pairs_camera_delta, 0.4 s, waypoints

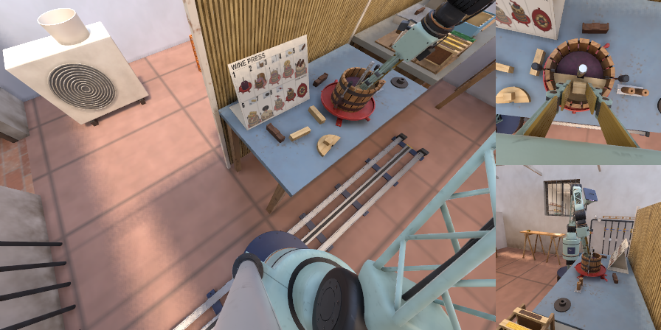R 558 -377 756, -14 26 95, 81 -52 26, 42. Base. Head 31 64. Camera 1445, 0 -44 -90

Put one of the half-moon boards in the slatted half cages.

position x=+0 y=-5 z=-11 rotation rx=-0.1 ry=-0.1 rz=+0.1 grip=+1 | base forward=+0 left=+0 turn_left=+0.0
